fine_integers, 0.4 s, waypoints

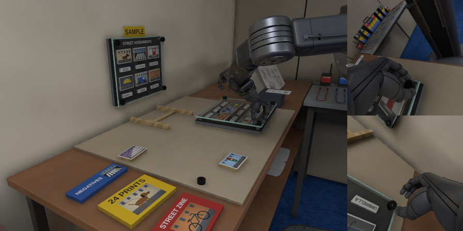R 536 -345 101, 0 1 -100, 93 -36 0, 26, tips 12 20 104, 20 58 105, 5 59 105, -8 34 55, -18 33 50. L 370 5 61, 1 1 -100, 75 66 1, 20, tips 16 -23 105, 20 -56 105, 5 -57 105, -8 -35 48, -18 -35 43. Base. Camera 391 951 394, 30 -90 -32, -95 -31 -2
53587,-34517,10108,-25868,-17743,-34,2587,1208,2000,10442,2049,5816,10517,484,5877,10488,-831,3405,5546,-1774,3283,4978,36969,531,6098,13017,28547,191,2020,1583,-2328,10477,2026,-5563,10516,521,-5653,10517,-802,-3520,4751,-1819,-3473,4270,0,0,0

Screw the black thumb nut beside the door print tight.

53559,-34473,10147,-25875,-17747,-31,2588,1224,1993,10440,2047,5823,10515,481,5915,10475,-833,3411,5548,-1752,3276,4980,36922,549,6170,1167,31354,59,3154,1379,-1672,10382,2030,-6066,10510,523,-6148,10516,-802,-3420,5251,-1821,-3346,4821,-11,6,3
